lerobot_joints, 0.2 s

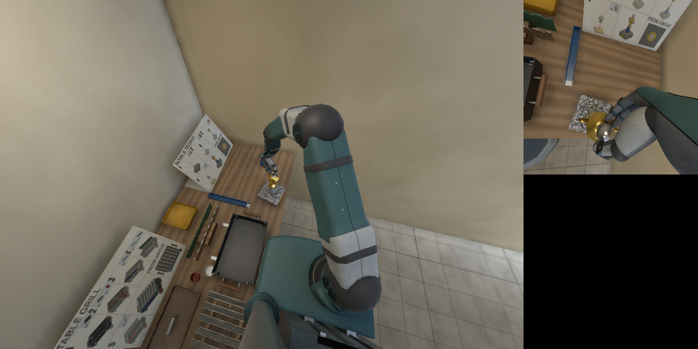R joints -31 49 92 39 -22, 481 259 277, -36 -49 -79, 47 64 -61, 37, tips 15 21 124, 21 73 125, 4 73 125. Torso joints 869. Camera 6 191 1026, 51 13 -85, 26 -97 0
{"j1.pos": -31.4, "j2.pos": 49.4, "j3.pos": 91.8, "j4.pos": 39.2, "j5.pos": -22.3, "grip.pos": 38, "thumb_x.pos": 15.4, "thumb_y.pos": 20.8, "thumb_z.pos": 124.3, "index_x.pos": 20.9, "index_y.pos": 72.7, "index_z.pos": 125.2, "middle_x.pos": 3.7, "middle_y.pos": 72.7, "middle_z.pos": 125.0, "t1.pos": 869.1}

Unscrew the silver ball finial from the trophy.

{"j1.pos": -29.2, "j2.pos": 48.7, "j3.pos": 93.4, "j4.pos": 38.1, "j5.pos": 5.3, "grip.pos": 38, "thumb_x.pos": 15.4, "thumb_y.pos": 20.9, "thumb_z.pos": 124.3, "index_x.pos": 21.1, "index_y.pos": 73.1, "index_z.pos": 125.1, "middle_x.pos": 3.7, "middle_y.pos": 72.5, "middle_z.pos": 124.9, "t1.pos": 869.2}
